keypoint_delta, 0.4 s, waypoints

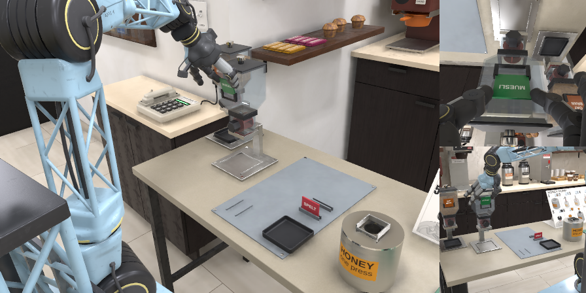R -11 370 1138, 44 80 40, -66 -1 75, 53, tips 0 -41 176, 30 95 176, 0 35 178, -30 105 172. Base. Camera 697, -3 47 88, 100 6 0

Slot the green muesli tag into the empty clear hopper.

R500500500503500497497500503t500499500i500500500m500501500r500501500 B500500500
